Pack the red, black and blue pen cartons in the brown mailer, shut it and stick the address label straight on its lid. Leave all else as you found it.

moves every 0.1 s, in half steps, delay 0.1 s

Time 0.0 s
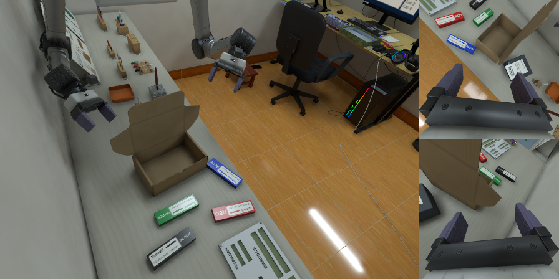C548 R427640384570552452471459413094e356631477 L525626431466568435408492539094e507636524

hold
R500496500 L500496500
R500484500e500484500 L500484500e500484500
R500468500e500466500 L500466500e500466500
R500454500e500456500 L500452500e500456500
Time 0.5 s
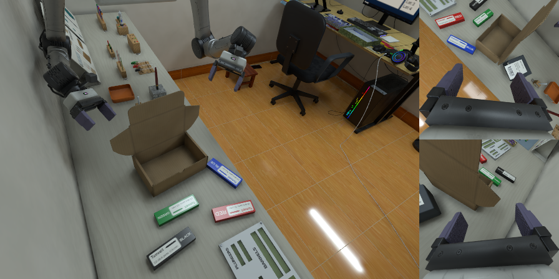C548 R427637384570552452471459413094e356628477 L525623431466567435408492539094e507632524

R500448500e500458498 L500450500e504456496
R500450500e500458498 L500452500e504458496
R500456500e500458500 L500456500e500458500
R500460500e500458500 L500458500e500458500
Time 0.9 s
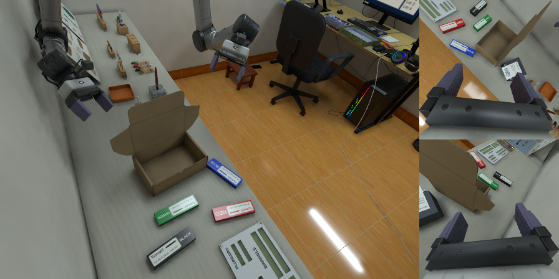C548 R427626384570552452471459413094e356619476 L525612431466568435408492539094e508623523

R500460500e500458500 L500460500e500458500
R500458500e500458500 L500460500e500458500
R500460500e500458500 L500462500e498458502
R500470500e500458502 L500470500e494458506
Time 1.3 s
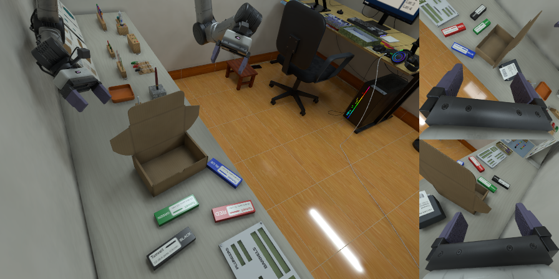C548 R427617384570552452471459413094e356610476 L525603431466568435408492539094e508614523

Re500472502 L500486500e496474506
hold
hold
hold
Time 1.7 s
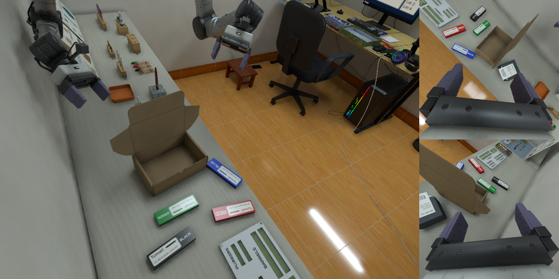C548 R427616384570552452471459413094e356606477 L525602431466568435408492539094e507611524

hold
R512496504498500496500 L498504510500502500496
R524496510496500494500 L498510522500504498491
R536502522494500492500 L498520542500506496500
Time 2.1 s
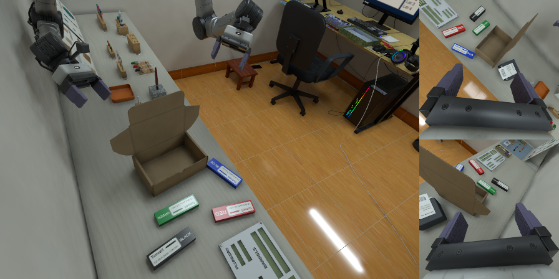C548 R430616385572549451470458414094e358607478 L525603434465568435409493541089e507611527

R538514534494498492500 L496530558500508496487
R530532548496496496500 L494540576500512496500
R518550558500494502500 L492544586500514494496
R500568566504492508500 L492546592498514494500
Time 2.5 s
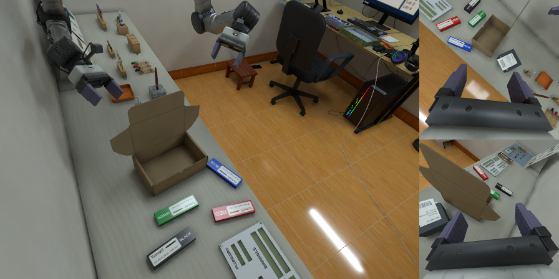C548 R436622394574547452471457414094e360606486 L524610448463569438412496548077e504609543

R486582570506490514500 L492548594498514494496
R476586572508490516500 L492550594500516494500
R476588572508492518500 L492548592500516494495
R476588572508492518500 L492548594500514494500
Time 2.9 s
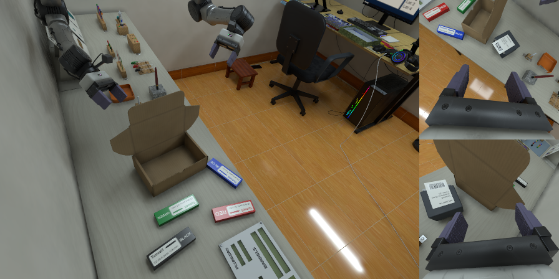C548 R432642411571559460483459410094e354601495 L522622470459570442419501558068e498602563

R476584570508490516500 L492548594500514494496
R478576564508490516500 L492548592498516494500e470458568
R482566554506492514500 L494546590498516494500
R488548540504496510500e492492508 L494542580500512496500
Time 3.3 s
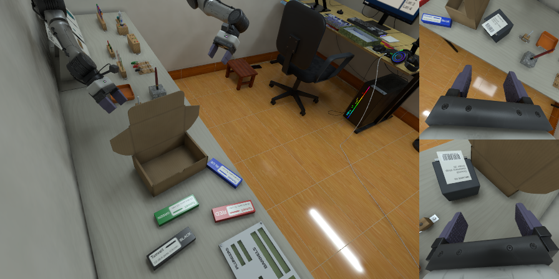C548 R428656423567567467492462408094e351598500 L521631488456571445425505566064e492593578

R490530524502498506500e492494504 L494534566500510496500
R494514510 L496524546500508496500
L498516530500506498500
L500508514
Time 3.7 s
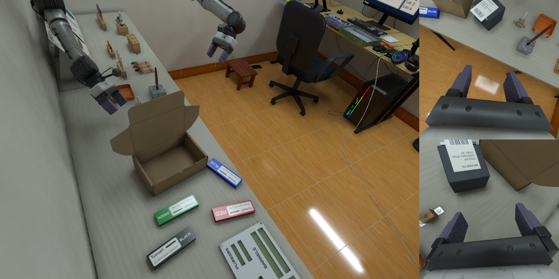C548 R427660426565569468494463407094e350597500 L520637499455572448429506570064e490588584

hold
hold
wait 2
B502500496
B505500490
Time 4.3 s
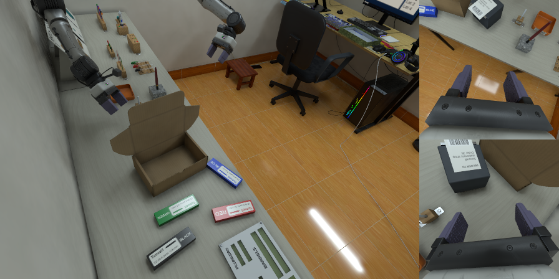C548 R426660426565569468494463407094e350597500 L520637499454572448430506571064e490588584

B509500482
B512500475
B516500467
L500500500 B520501460
